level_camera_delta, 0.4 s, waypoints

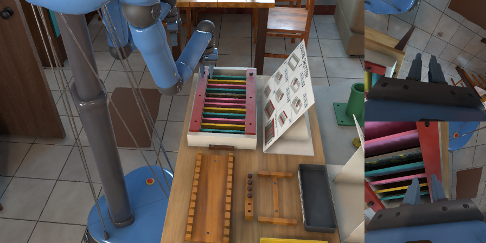R 55 1008 1450, 0 100 -1, -99 0 13, 28. L -93 971 1688, 5 100 5, -12 -4 99, 20. Base. Camera 1118, -4 66 75, 100 6 0

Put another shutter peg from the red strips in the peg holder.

R488514567501500500500 L500500500 B500500500
